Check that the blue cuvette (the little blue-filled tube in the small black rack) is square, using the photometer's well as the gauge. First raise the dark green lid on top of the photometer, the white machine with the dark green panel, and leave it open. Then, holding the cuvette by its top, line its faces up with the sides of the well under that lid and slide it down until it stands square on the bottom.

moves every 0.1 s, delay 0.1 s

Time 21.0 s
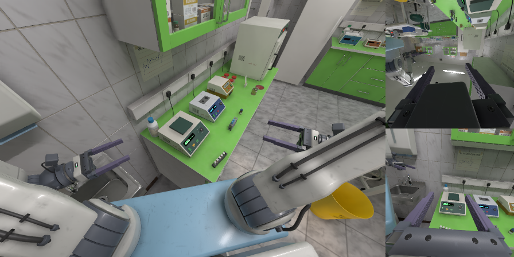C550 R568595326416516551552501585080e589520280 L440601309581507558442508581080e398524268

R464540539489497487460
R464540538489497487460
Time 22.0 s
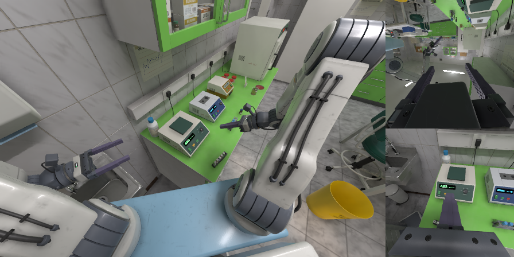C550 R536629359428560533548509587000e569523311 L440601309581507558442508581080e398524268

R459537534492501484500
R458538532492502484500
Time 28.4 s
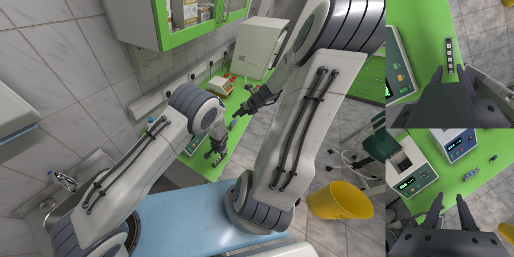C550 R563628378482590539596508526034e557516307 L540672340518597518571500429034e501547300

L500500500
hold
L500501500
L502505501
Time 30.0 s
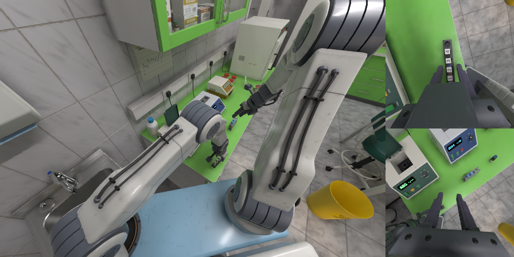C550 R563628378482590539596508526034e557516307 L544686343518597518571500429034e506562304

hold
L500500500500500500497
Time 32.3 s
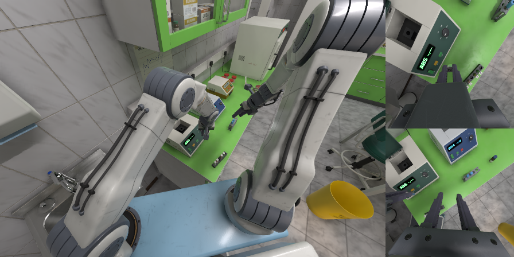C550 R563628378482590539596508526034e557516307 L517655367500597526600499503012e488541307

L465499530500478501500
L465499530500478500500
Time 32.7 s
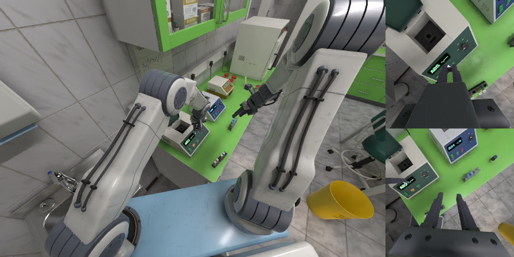C550 R563628378482590539596508526034e557516307 L504654377492597525595500530012e483545312

L466499530500478500500
L466500529501478500500
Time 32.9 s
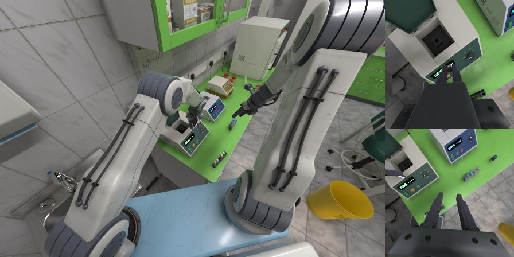C550 R563628378482590539596508526034e557516307 L498654383489597523590500543012e481548315

L465502529501478500500
L467508528501478501500
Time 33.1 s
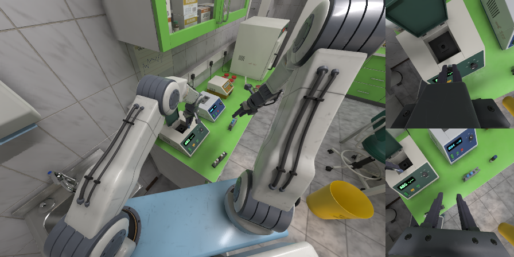C550 R563628378482590539596508526034e557516307 L492654388486597521584500555012e478551318

L470516526500478501500
L479526518500479500500
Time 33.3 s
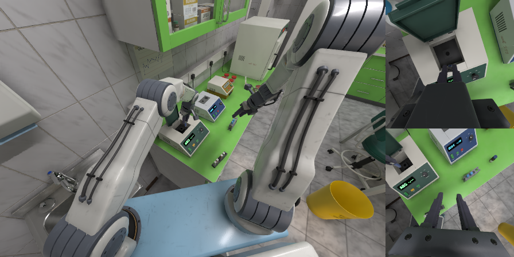C550 R563628378482590539596508526034e557516307 L486655393483597520575500566012e476556321

L487531511500481500500
L495527504501488500500
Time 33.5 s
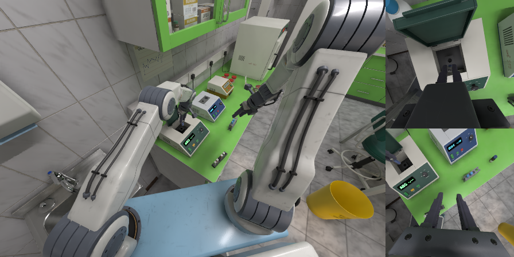C550 R563628378482590539596508526034e557516307 L482659397480597517566500575012e474564324

L498518502501494500500
L499508501
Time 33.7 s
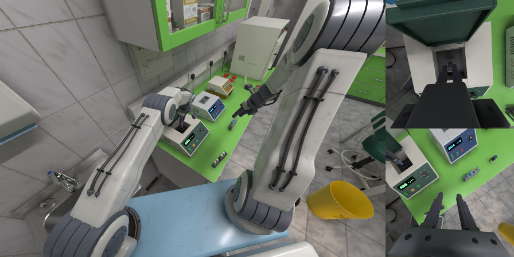C550 R563628378482590539596508526034e557516307 L480665398479597515558500581012e474570325

L500503500
hold
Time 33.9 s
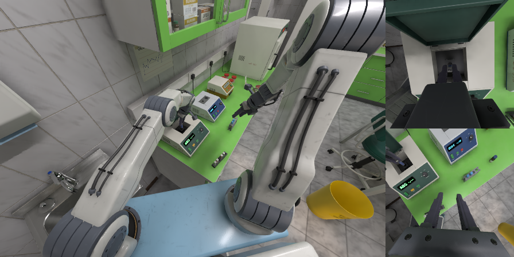C550 R563628378482590539596508526034e557516307 L480666398479596515557500582012e474572326

hold
hold
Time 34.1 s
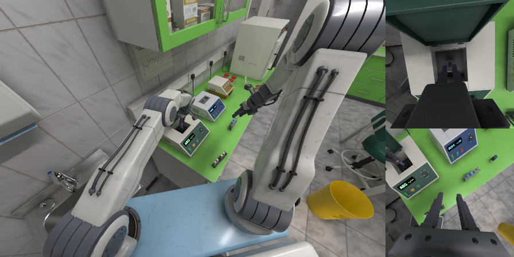C550 R563628378482590539596508526034e557516307 L480667398479597515557499582012e474572326

L500500500
L498501501
L497503501
L497505501
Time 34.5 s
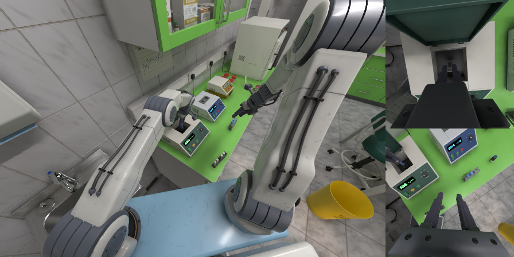C550 R563628378482590539596508526034e557516307 L480667398479597515557499582012e474572326

L499506500
L500507500
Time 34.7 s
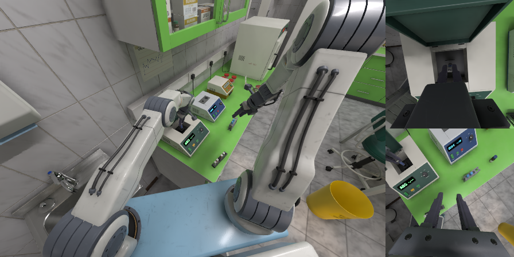C550 R563628378482590539596508526034e557516307 L480668398479597515557500582012e474573326

L500507500
L500507500
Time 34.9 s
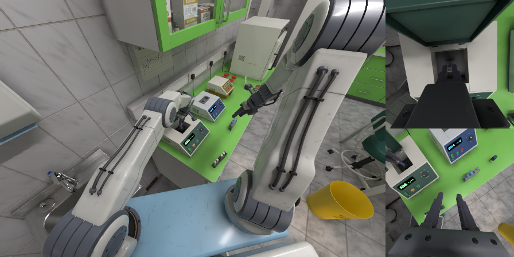C550 R563628378482590539596508526034e557516307 L480669398479597515557500582012e474573326

L500507500
L500507500
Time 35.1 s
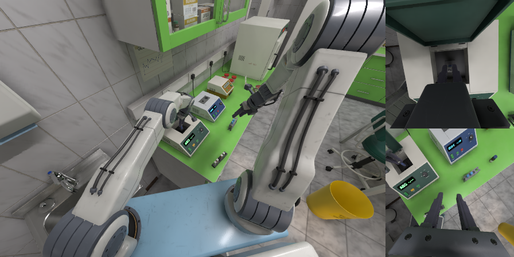C550 R563628378482590539596508526034e557516307 L480670398479597515557500582012e474574326

L500507500
L500507500
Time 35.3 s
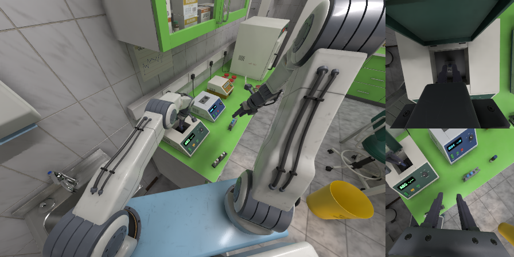C550 R563628378482590539596508526034e557516307 L480671398479597515557500582012e474576326

L500507500
L500507500
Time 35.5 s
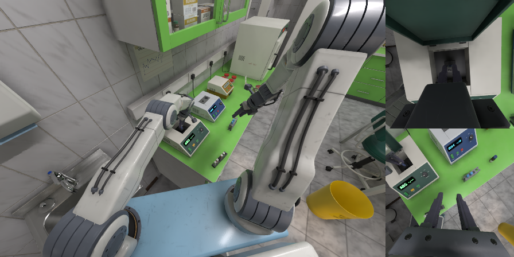C550 R563628378482590539596508526034e557516307 L480673398479597515557500582012e474577326

L500507500
L500506500
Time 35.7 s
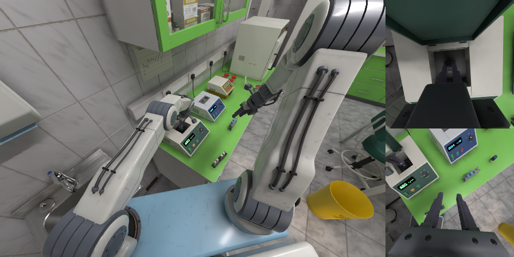C550 R563628378482590539596508526034e557516307 L480674398479597515557500582012e474578326

L500505500
hold
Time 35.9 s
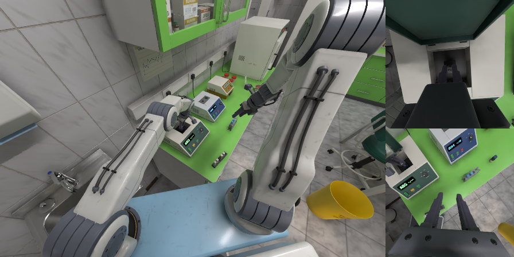C550 R563628378482590539596508526034e557516307 L480675398479597515557500582012e474579327

L500500500
hold
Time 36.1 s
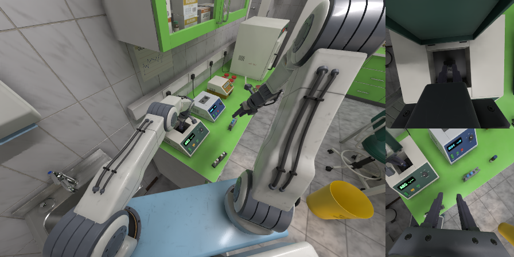C549 R563628378482590539596508526034e557516307 L480675398479596515557499582012e474579327

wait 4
L499500500500500500514
hold
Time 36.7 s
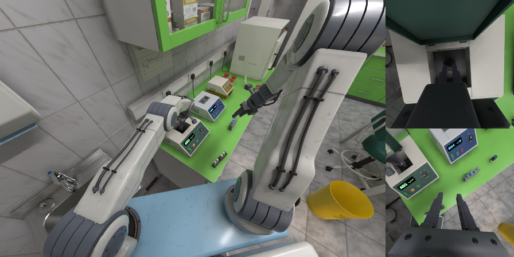C550 R563628378482590539596508526034e557516307 L480675398479597515557499582012e474579327

hold
hold
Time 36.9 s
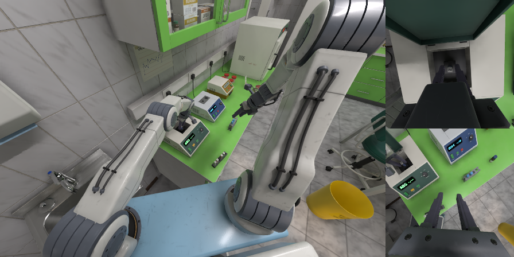C550 R563628378482590539596508526034e557516307 L479675398479597515557499582026e474579327

L500499500
L500496500
L500491500
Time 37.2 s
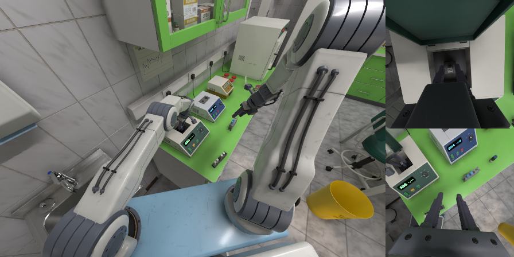C550 R563628378482590539596508526034e557516307 L479675398479597515557499582026e474579327

L500481500
L502471498
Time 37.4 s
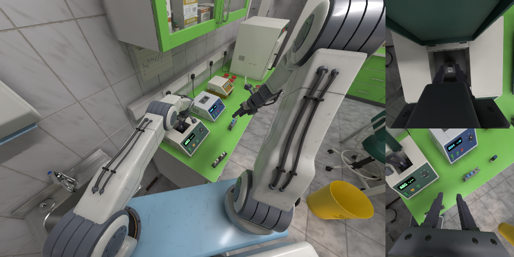C550 R563628378482590539596508526034e557516307 L479673398479596515557499582026e474578327

L506462491
L513458481
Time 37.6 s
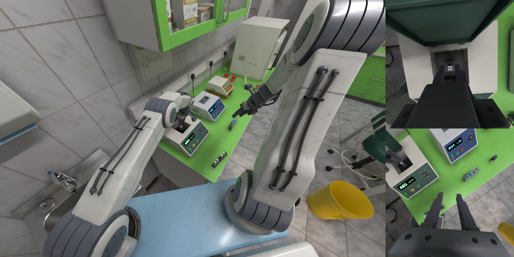C550 R563628378482590539596508526034e557516307 L480668398479596516557499582026e474574326

L520462470
L526469462
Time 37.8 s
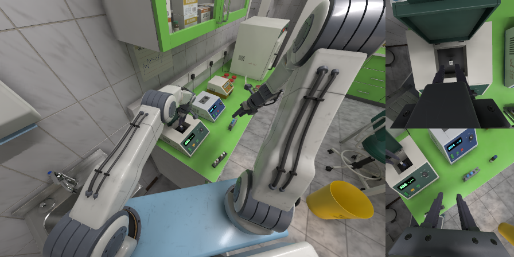C550 R563628378482590539596508526034e557516307 L482660395479596516557499582026e475566324

L528476458
L529480458
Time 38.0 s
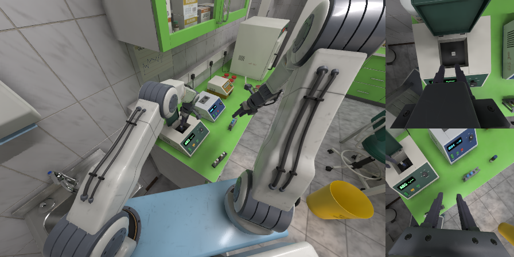C550 R563628378482590539596508526034e557516307 L487655388479596516557499582026e477557321

L523485465
L517490475
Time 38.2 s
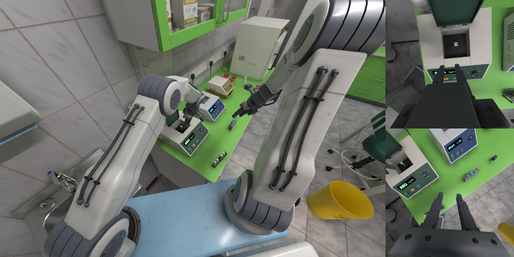C550 R563628378482590539596508526034e557516307 L492652380479596516557499582026e480550316

L509495487
L504498495
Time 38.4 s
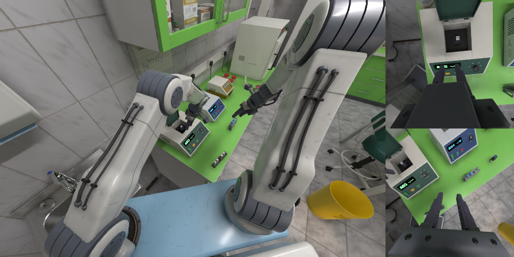C550 R563628378482590539596508526034e557516307 L495650376479596516557499582026e482546313

hold
hold
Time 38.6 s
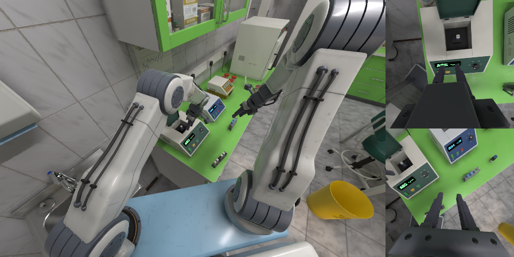C550 R563628378482590539596508526034e557516307 L495650376479596516557499582026e482545313

hold
hold
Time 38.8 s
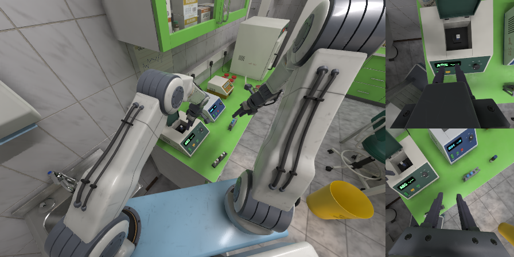C550 R563628378482590539596508526034e557516307 L495650376479596516557499582026e482545313

hold
hold
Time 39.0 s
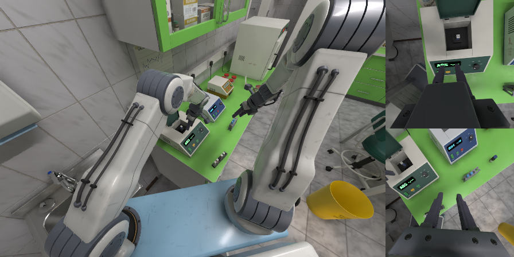C550 R563628378482590539596508526034e557516307 L495650376479597515557499582026e482545313

hold
hold
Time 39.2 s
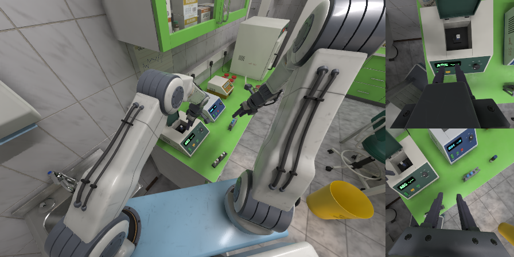C550 R563628378482590539596508526034e557516307 L495650376479597515557499582026e482545313

done
